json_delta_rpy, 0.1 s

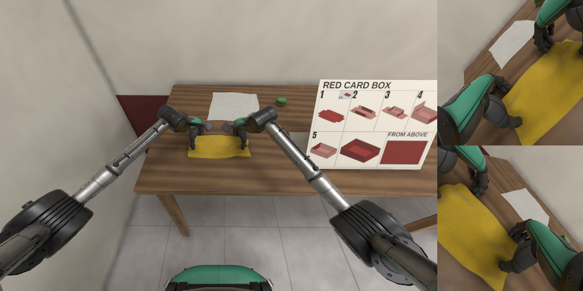R 595 -86 815, 1 -1 -100, 97 25 1, 62, tips 15 8 125, 21 84 125, 4 87 125, -12 84 122, -27 86 109. L 598 89 815, 1 0 -100, -96 27 -1, 71, tips 15 -5 124, 21 -90 125, 4 -90 125, -12 -91 121, -28 -93 108. Base. Head 0 42. Camera 130 0 1306, 66 0 -75, 0 -100 0

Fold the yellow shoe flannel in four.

{"right": {"position": {"x": 2.2, "y": -0.5, "z": 0.9}, "grip": 0.60, "little": {"little_x": 0.0, "little_y": -1.5, "little_z": 0.0}}, "left": {"position": {"x": 1.6, "y": -0.5, "z": 0.1}, "grip": 0.70}}
